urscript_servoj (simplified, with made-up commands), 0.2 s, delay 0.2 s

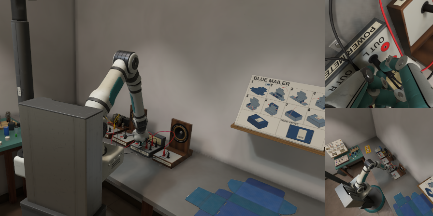R joints 4 41 116 134 17 -117, 656 16 72, 57 18 -80, 80 -35 49, 23, tips 0 24 109, 12 1 143, -16 -18 81, -3 10 142, -15 -5 147. Torso joints 704. Base. Camera -720 -542 787, 91 29 -30, 33 -94 9
servoj([0.0643, 0.7212, 2.0236, 2.3336, 0.3018, -2.0485])
rq_move(218)
set_thumb([0.000, 0.024, 0.109])
set_index([0.012, 0.001, 0.143])
set_middle([-0.016, -0.018, 0.081])
set_ring([-0.003, 0.010, 0.142])
set_little([-0.015, -0.005, 0.147])
set_torso([0.704])
set_base([0.000, 0.000, 0.0000])

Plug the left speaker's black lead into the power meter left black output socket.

servoj([0.0636, 0.7500, 2.0170, 2.3649, 0.3043, -2.0809])
rq_move(240)
set_thumb([0.000, 0.028, 0.100])
set_index([-0.003, 0.002, 0.135])
set_middle([-0.012, -0.017, 0.093])
set_ring([0.002, -0.001, 0.134])
set_torso([0.703])
set_base([0.000, 0.000, -0.0001])
